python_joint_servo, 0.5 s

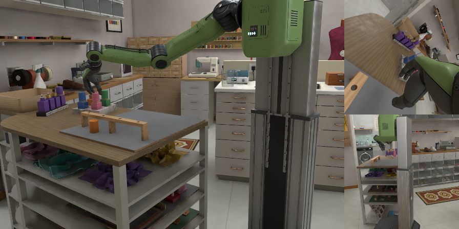R joints 33 52 58 -97 49, 402 -710 1044, -35 0 -94, 3 -100 -1, 56, tips 15 11 124, 23 83 125, 6 83 126, -10 40 66. Torso joints 825. Base. Camera 1110 524 1260, -68 -69 -24, -71 70 -2
arm.servo_j([0.577, 0.913, 1.017, -1.687, 0.859])
arm.gripper.move(0.056)
arm.move_thumb(0.015, 0.011, 0.124)
arm.move_index(0.023, 0.083, 0.125)
arm.move_middle(0.006, 0.083, 0.126)
arm.move_ring(-0.010, 0.040, 0.066)
torso.move(0.825)
base.move(0.000, 0.000, 0.000)

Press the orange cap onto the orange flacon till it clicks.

arm.servo_j([0.575, 0.913, 1.024, -1.692, 0.861])
arm.move_thumb(0.015, 0.012, 0.124)
base.move(0.000, 0.000, 0.170)
